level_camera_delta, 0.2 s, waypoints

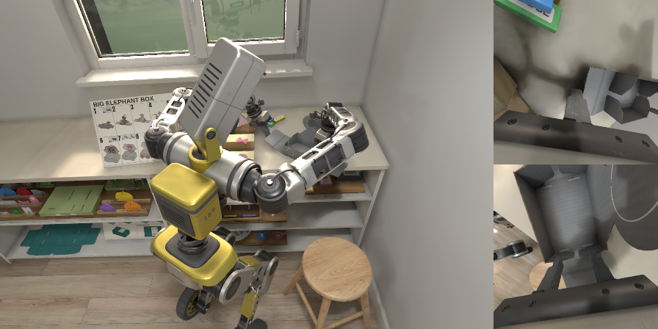R 275 856 1027, -11 99 9, 62 0 78, 50. L 56 890 1195, 45 89 -13, 71 -44 -55, 0. Base. Camera 923, -4 67 74, 100 5 0

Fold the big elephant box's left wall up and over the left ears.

R499507500499500500493 L500500500 B500500500
